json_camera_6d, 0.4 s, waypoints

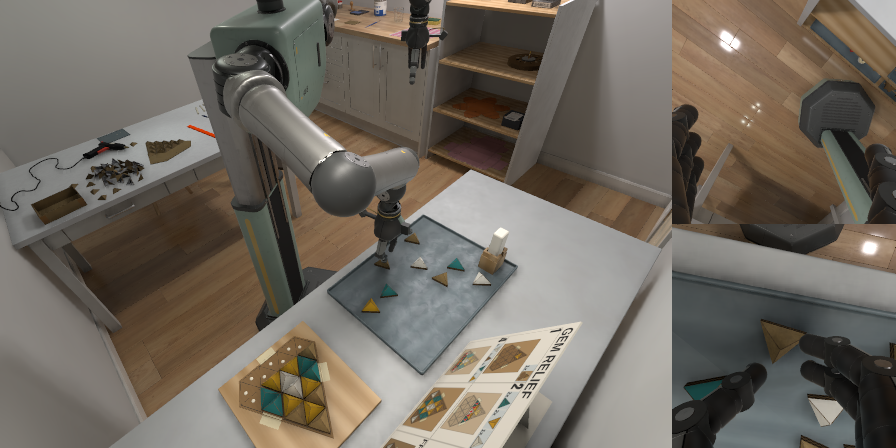R 148 81 993, 8 73 68, 54 -61 59, 26, tips 0 -23 145, 23 21 147, 0 21 147, -23 100 131. L 280 -542 1234, 7 73 68, -26 67 -70, 126, tips 0 76 145, 23 -74 147, 0 -74 147, -23 -74 147. Base. Camera 1653, -7 -73 -68
{"right": {"position": [0.148, 0.081, 0.993], "rotation": [-0.841, -0.318, 0.438, 0.536, -0.607, 0.587], "gripper": 0.026, "thumb": [0.000, -0.023, 0.145], "index": [0.023, 0.021, 0.147], "middle": [0.000, 0.021, 0.147], "ring": [-0.023, 0.100, 0.131]}, "left": {"position": [0.280, -0.542, 1.234], "rotation": [0.962, 0.129, -0.240, -0.263, 0.668, -0.696], "gripper": 0.126, "thumb": [0.000, 0.076, 0.145], "index": [0.023, -0.074, 0.147], "middle": [0.000, -0.074, 0.147], "ring": [-0.023, -0.074, 0.147]}, "base": [0.000, 0.000, 0.000]}

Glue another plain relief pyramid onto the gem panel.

{"right": {"position": [0.149, 0.106, 1.015], "rotation": [-0.841, -0.324, 0.432, 0.536, -0.604, 0.590], "gripper": 0.026, "thumb": [0.000, -0.023, 0.145], "index": [0.023, 0.021, 0.147], "middle": [0.000, 0.021, 0.147], "ring": [-0.023, 0.103, 0.128]}, "left": {"position": [0.280, -0.541, 1.234], "rotation": [0.962, 0.129, -0.239, -0.263, 0.668, -0.696], "gripper": 0.126, "thumb": [0.000, 0.076, 0.145], "index": [0.023, -0.074, 0.147], "middle": [0.000, -0.074, 0.147], "ring": [-0.023, -0.074, 0.147]}, "base": [0.000, 0.000, 0.000]}
